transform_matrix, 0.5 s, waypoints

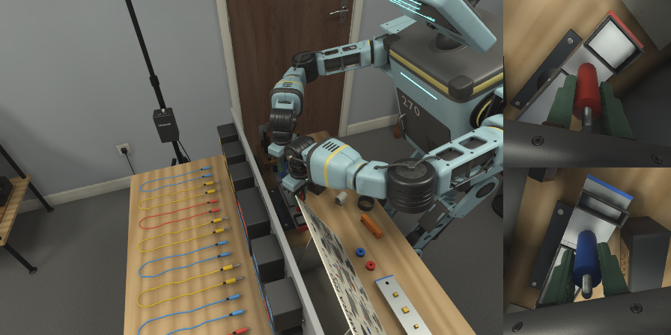R 535 -112 130, 0 0 -100, -79 -61 0, 24. L 536 57 130, 0 0 -100, 87 49 0, 24. Base. Camera 790 719 937, -12 -73 -68, -96 25 -9
right matrix: 0.609 -0.793 0.000 0.535 -0.793 -0.609 -0.001 -0.112 0.000 0.001 -1.000 0.130; gripper: 0.024
left matrix: -0.489 0.873 0.000 0.536 0.873 0.489 0.000 0.057 0.000 0.000 -1.000 0.130; gripper: 0.024
base: 0.000 0.000 0.000

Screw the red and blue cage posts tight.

right matrix: 0.113 -0.994 -0.001 0.535 -0.994 -0.113 -0.001 -0.112 0.001 0.001 -1.000 0.129; gripper: 0.039
left matrix: 0.015 1.000 0.001 0.536 1.000 -0.015 0.000 0.057 0.000 0.001 -1.000 0.130; gripper: 0.039
